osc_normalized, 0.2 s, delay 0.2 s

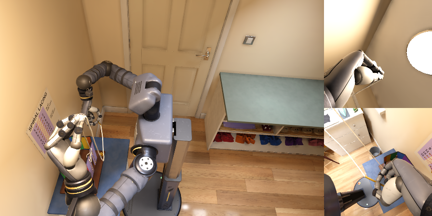R 324 -37 560, -64 14 -76, 62 67 -41, 0, tips 18 38 107, 19 52 108, 7 44 65, -10 42 58, -22 41 52. L 201 372 1178, -44 -54 72, -90 29 -33, 0, tips 12 -44 125, 21 -51 126, 4 -49 126, -12 -47 122, -27 -49 110. Base. Camera 46 649 1600, -4 -61 -79, -100 -3 7

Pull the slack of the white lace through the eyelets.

[-0.003, 0.030, 0.027, -0.003, 0.001, 0.024, 1.00, 0.000, 0.000, 0.000, 0.000, 0.000, 0.000, 0.005, -0.001, 0.007, 0.000, 0.000, 0.000, -0.003, -0.006, 0.004, -0.017, 0.030, 0.023, -0.017, 0.005, 0.010, 1.00, 0.000, 0.000, 0.000, 0.000, 0.000, 0.000, 0.000, 0.000, 0.000, 0.000, 0.000, 0.000, 0.000, 0.000, 0.000, 0.000, 0.000, 0.000]
